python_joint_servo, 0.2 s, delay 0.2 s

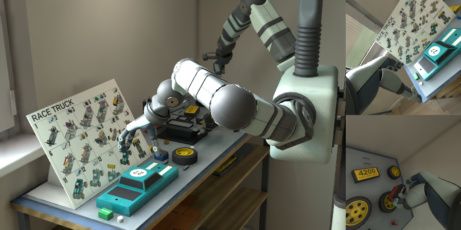R joints 146 11 -45 103 0 -11 27, 427 -569 173, -1 -1 -100, 41 -91 0, 22, tips 13 15 104, 13 61 105, 5 38 53, -9 36 47. L joints 151 63 52 129 65 -1 -37, 444 257 214, 1 0 -100, -98 18 -1, 81, tips 13 10 103, 18 -89 104, 3 -89 105, -11 -90 102. Torso joints 675. Base. Camera -19 1421 772, 29 -89 -35, -95 -30 -1
right.servo_j([2.547, 0.193, -0.782, 1.806, 0.002, -0.185, 0.479])
right.gripper.move(0.022)
right.move_thumb(0.013, 0.015, 0.104)
right.move_index(0.013, 0.061, 0.105)
right.move_middle(0.005, 0.038, 0.053)
right.move_ring(-0.009, 0.036, 0.047)
left.servo_j([2.634, 1.105, 0.909, 2.249, 1.139, -0.020, -0.642])
left.gripper.move(0.081)
left.move_thumb(0.013, 0.010, 0.103)
left.move_index(0.018, -0.089, 0.104)
left.move_middle(0.003, -0.089, 0.105)
left.move_ring(-0.011, -0.090, 0.102)
torso.move(0.675)
base.move(0.000, 0.000, 0.000)

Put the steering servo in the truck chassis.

right.servo_j([2.492, -0.054, -0.545, 1.824, 0.236, -0.435, 0.961])
right.gripper.move(0.007)
right.move_thumb(0.015, 0.037, 0.099)
right.move_index(0.016, 0.040, 0.099)
left.servo_j([2.636, 1.107, 0.910, 2.250, 1.140, -0.020, -0.642])
